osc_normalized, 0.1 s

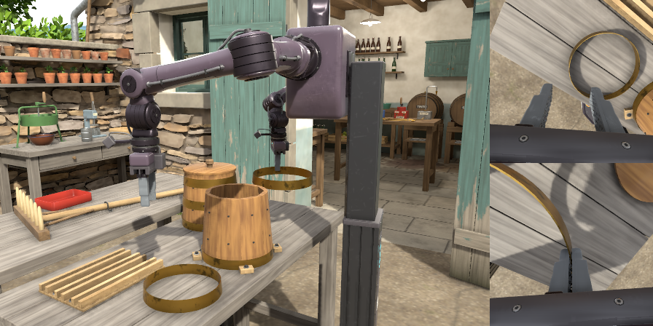R 278 -282 234, 5 -9 -99, 45 -89 10, 1. L 354 530 311, 0 0 -100, 32 -95 0, 44. Base. Camera -246 1355 594, 37 -91 -19, -93 -38 -1

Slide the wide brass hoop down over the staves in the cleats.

[0.032, 0.093, 0.118, 0.001, -0.003, 0.076, 1.00, 0.000, 0.000, 0.000, 0.000, 0.000, 0.000, 0.20, 0.000, 0.000, 0.000]
